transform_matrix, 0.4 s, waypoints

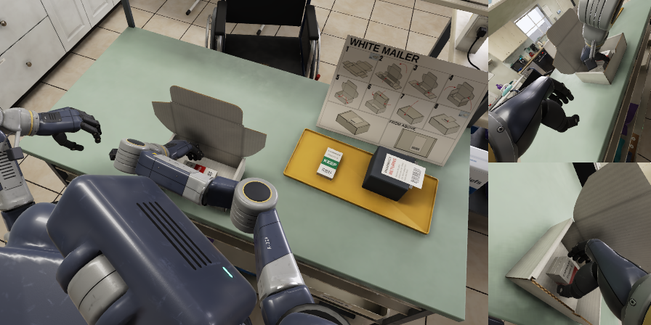R 445 211 898, 4 -37 -93, 100 8 1, 67, tips 15 6 124, 21 88 125, 4 88 125, -12 88 122, -27 89 109. L 363 450 995, 20 -17 -97, -74 62 -26, 33, tips 15 -22 124, 21 -71 125, 4 -71 125, -13 -71 122, -27 -73 109. Base. Camera 11 -109 1753, 51 17 -84, 37 -93 4
right matrix: -0.067 0.997 0.038 0.445 0.926 0.076 -0.370 0.211 -0.371 0.011 -0.928 0.898; gripper: 0.067; thumb: 0.015 0.006 0.124; index: 0.021 0.088 0.125; middle: 0.004 0.088 0.125; ring: -0.012 0.088 0.122; little: -0.027 0.089 0.109
left matrix: -0.639 -0.744 0.196 0.363 -0.770 0.617 -0.166 0.450 0.003 -0.257 -0.966 0.995; gripper: 0.033; thumb: 0.015 -0.022 0.124; index: 0.021 -0.071 0.125; middle: 0.004 -0.071 0.125; ring: -0.013 -0.071 0.122; little: -0.027 -0.073 0.109
base: 0.000 0.000 0.000

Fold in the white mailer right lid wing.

right matrix: -0.067 0.997 0.038 0.443 0.926 0.076 -0.370 0.211 -0.371 0.011 -0.928 0.909; gripper: 0.068; thumb: 0.014 0.006 0.124; little: -0.027 0.090 0.109
left matrix: -0.639 -0.744 0.196 0.363 -0.770 0.617 -0.165 0.450 0.001 -0.256 -0.967 0.995
